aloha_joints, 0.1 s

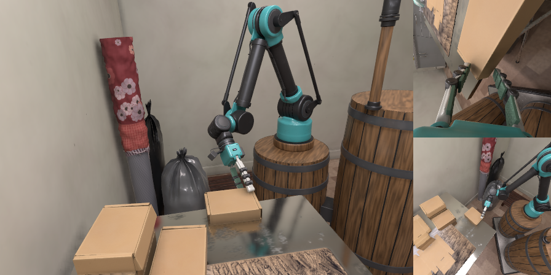R joints -74 31 157 47 80 8, 184 518 37, -64 37 -68, 59 -33 -74, 56. Camera -180 1179 535, 57 -73 -37, -80 -59 -7
[-1.284, 0.534, 2.735, 0.816, 1.398, 0.146, 0.48]

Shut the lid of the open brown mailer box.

[-1.256, 0.575, 2.789, 0.864, 1.313, 0.200, 0.63]
